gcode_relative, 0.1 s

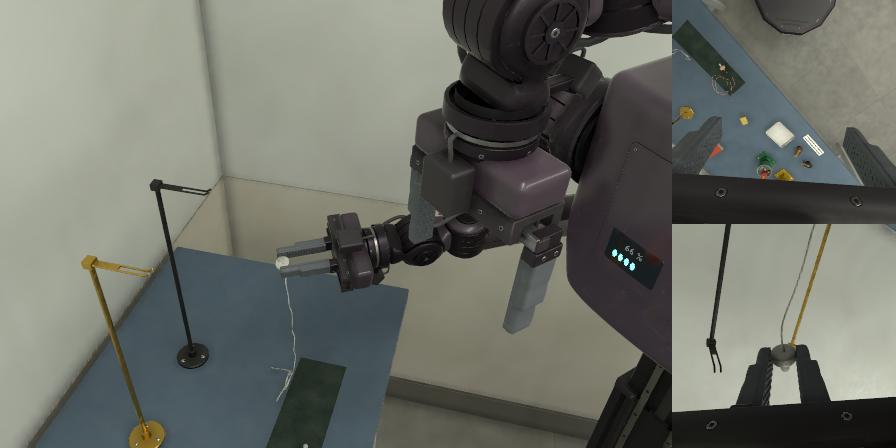R 366 -405 312, 95 -31 -4, 28 90 -35, 21. L 374 -41 593, 0 0 -100, 0 100 0, 110. Camera 651 220 927, -40 -67 -62, -86 51 1

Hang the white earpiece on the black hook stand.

T1 G91 G1 X1.7 Y-3.8 Z7.5 A1.0 B-2.7 C-2.7 S14.1
